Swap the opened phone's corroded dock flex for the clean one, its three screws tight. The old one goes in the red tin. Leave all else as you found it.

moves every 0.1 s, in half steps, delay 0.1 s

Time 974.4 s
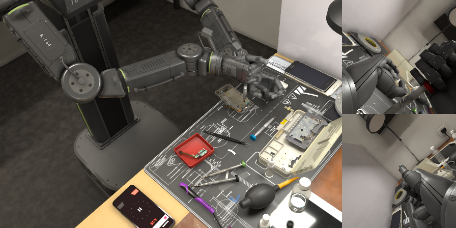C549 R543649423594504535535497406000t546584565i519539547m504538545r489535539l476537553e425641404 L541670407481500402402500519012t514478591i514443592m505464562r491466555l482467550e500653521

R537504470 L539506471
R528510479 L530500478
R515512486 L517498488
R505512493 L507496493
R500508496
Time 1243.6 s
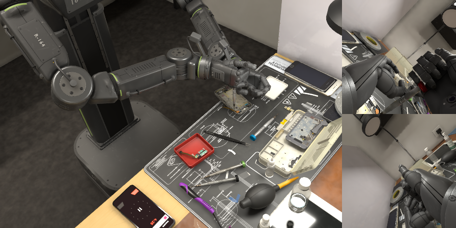C549 R535651422594503535535500406000t546584566i519539547m504537544r490535539l476537554e421637397 L532669410480500402402500520011t515477590i514443592m505463562r492466555l482468550e493657526

L495498489
L495498491
L497500490
L497500490t500502501
L501500492
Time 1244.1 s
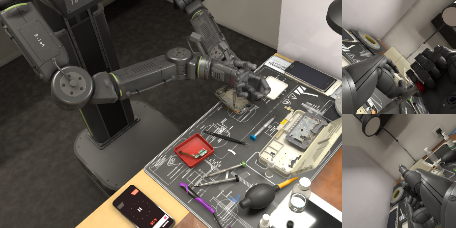C549 R535651422594503534535500406000t546584566i519539547m504537544r490535539l476537554e421637397 L531669408480500402402500520012t514477590i514443592m505463562r492466555l482468550e493657524

L506498497
L509498509
L506496519t500500499
L503496528
L499496530t500499500
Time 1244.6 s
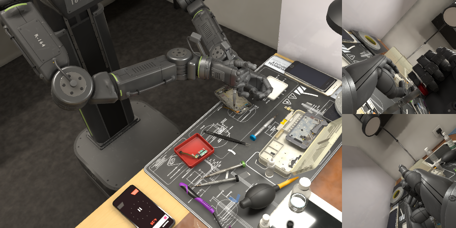C549 R535651422594503535535500406000t546584566i519539547m504537544r490535539l476537554e421637397 L533669409481500402402500519013t514479591i514443592m505463562r492466555l482468550e494657524

L495498523t500499500
L489498513
L490498503
L493498495
L495498491
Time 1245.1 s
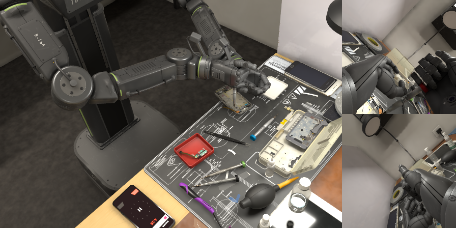C549 R535651422594503535535500406000t546584566i519539547m504537544r490535539l476537554e421637397 L532669413481500402402500519012t514478590i514443592m505463562r492466555l482468550e493656528

L497498488
L495500489
L495500489
L495500491
L497498490t500502501
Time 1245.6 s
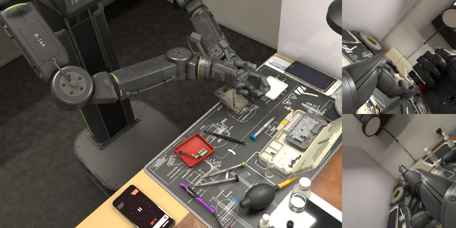C549 R535651422594503535535500406000t546584566i519539547m504537544r490535539l476537554e421637397 L532669410481500402402500519011t514477590i514443592m505463562r492466555l482468550e493657526

L497498490
L497498488
L497498488
L497500490
L497500494
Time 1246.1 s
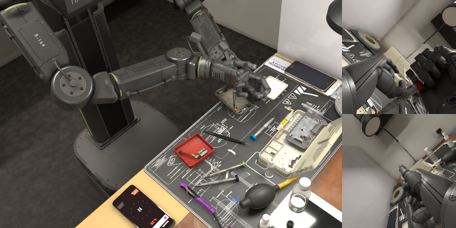C549 R535651422594503535535500406000t546584566i519539547m504537544r490535539l476537554e421637397 L531669408480500402402500520012t514478591i514443592m505463562r492466555l482468550e492657523

Lt499502500
hold
hold
L502498500
L506498499t500501500
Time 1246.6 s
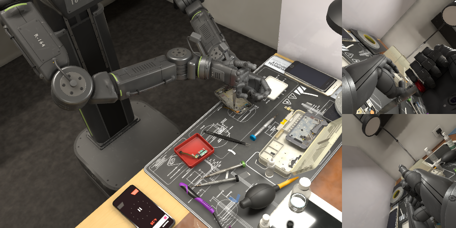C549 R535651422594503535535500406000t546584566i519539547m504537544r490535539l476537554e421637397 L531669407480500402402500520013t514479591i514443592m505463562r492466555l482468550e492657523

L508498499
L506496497t500499500
hold
L500498500
hold
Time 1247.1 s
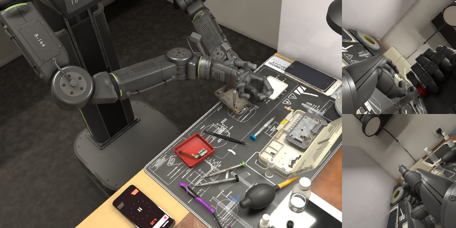C549 R535651422594503535535500406000t546584566i519539547m504537544r490535539l476537554e421637397 L533669407481500402402500519013t514479591i514443592m505463562r492466555l482468550e494657522

hold
hold
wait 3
L497498510
L497498523
L497496530
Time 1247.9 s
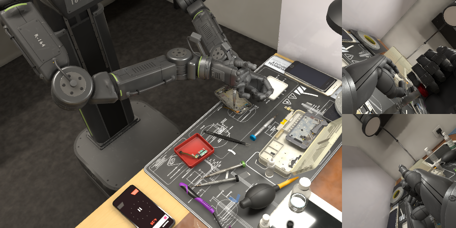C549 R535651422594503535535500406000t546584566i519539547m504537544r490535539l476537554e421637397 L533669408481500402402500519013t514479591i514443592m505463562r492466555l482468550e494657523

L497496530
L497496523
hold
hold
hold
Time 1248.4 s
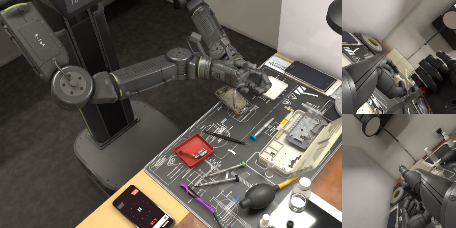C549 R535651422594503535535500406000t546584566i519539547m504537544r490535539l476537554e421637397 L533669413481500402402500519013t514479591i514443592m505463562r492466555l482468550e494656528

hold
hold
R498500500
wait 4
L494500501
L490500501e500500502
L490500499
L494498497
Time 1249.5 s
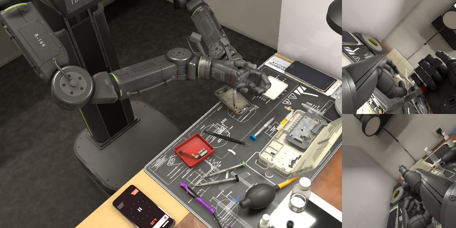C549 R535651422594503535535500406000t546584566i519539547m504537544r490535539l476537554e421637397 L532669413481500402402500519013t514479591i514443592m505463562r492466555l482468550e493656528

L495498493
R498498500 L497498490t501500500
L497498490
L497500490t501501500
L497500490
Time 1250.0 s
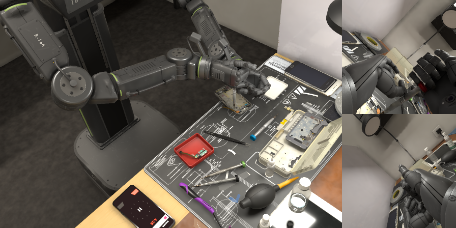C549 R535651422594504535535500406000t546584566i519539547m504537544r490535539l476537554e421637397 L532669411480500402402500520011t514477590i514443592m505463562r492466555l482468550e493656527

L495500491t500502500
L495498491
L495498491
L497498490
L497500490
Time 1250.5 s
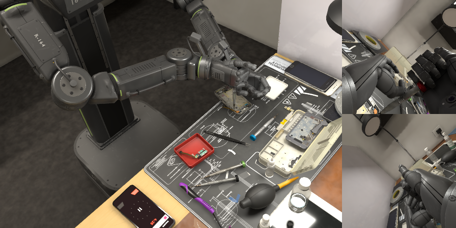C549 R535651422594503535535500406000t546584566i519539547m504537544r490535539l476537554e421637397 L531669409480500402402500520011t515477590i514443592m505463562r492466555l482468550e493657525

L495500493t499502501
L495500493
hold
Lt499502500
hold
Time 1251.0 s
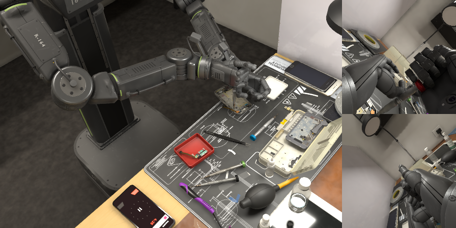C549 R535651422594503534535500406000t546584566i519539547m504537544r490535539l476537554e421637397 L531669407480500402402500520012t514478591i514443592m505463562r492466555l482468550e493657523

Lt500502500
L502498500t500502500
L508498499
L510498497
Lt501500500
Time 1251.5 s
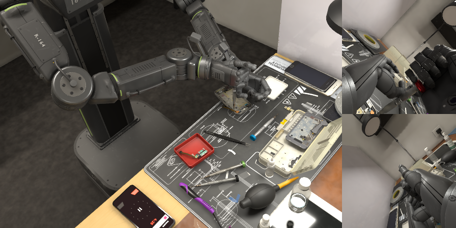C549 R535651422594503535535500406000t546584566i519539547m504537544r490535539l476537554e421637397 L532669407480500402402500520014t514479590i514443592m505463562r492466555l482468550e494657523

Lt500499500
L500498502
Lt500499500
hold
L498498500
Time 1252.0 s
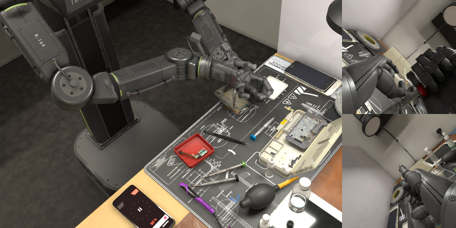C549 R535651422594503535535500406000t546584566i519539547m504537544r490535539l476537554e421637397 L533669407481500402402500519013t514479591i514443592m505463562r492466555l482468550e494657523

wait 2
L502496520
L507496540500498500500
L505496558500492500500
L497496565500484500500
L479496559500480498500e428524538
